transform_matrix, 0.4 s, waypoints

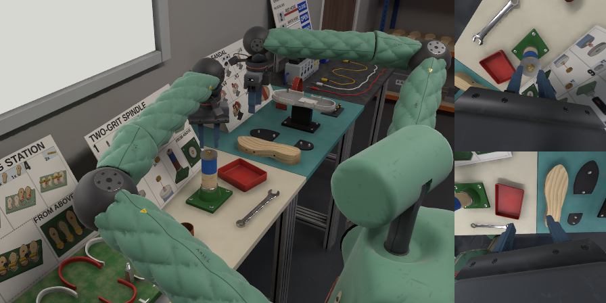R 496 -625 1079, 0 0 -100, 0 -100 0, 64. L 564 -389 1049, 0 0 -100, 91 42 0, 30. Camera 144 668 1681, 28 -82 -50, -94 -33 1
right matrix: 1.000 0.000 -0.004 0.496 -0.001 -1.000 -0.001 -0.625 -0.004 0.001 -1.000 1.079; gripper: 0.064
left matrix: -0.425 0.905 -0.001 0.564 0.905 0.425 0.000 -0.389 0.001 -0.001 -1.000 1.049; gripper: 0.030

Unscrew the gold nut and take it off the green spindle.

right matrix: 1.000 0.000 -0.004 0.496 0.000 -1.000 -0.001 -0.625 -0.004 0.001 -1.000 1.079
left matrix: -0.285 0.959 -0.002 0.565 0.959 0.285 0.002 -0.389 0.003 -0.002 -1.000 1.029; gripper: 0.027
